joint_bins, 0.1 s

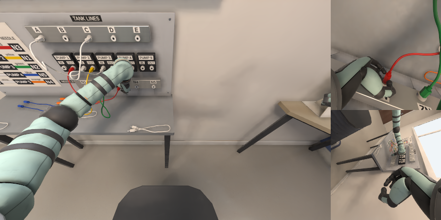R joints -5 75 56 113 152 -115 -24, 339 -444 1152, 45 -11 -88, 26 97 1, 0, tips 15 30 91, 16 48 92, 5 36 63. L joints 69 36 -44 70 72 -114 -37, 650 272 960, 46 78 -43, -4 50 87, 13, tips 15 -21 91, 14 -57 92, 5 -37 58. Torso joints 249. Base. Head 0 43. Camera 137 -2 1371, 64 0 -76, 0 -100 0

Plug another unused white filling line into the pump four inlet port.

128 128 128 128 128 128 128 1 128 128 128 128 128 128 128 128 128 125 130 129 140 134 117 140 31 128 126 128 128 131 128 128 128 129 128 128 128 128 128 128
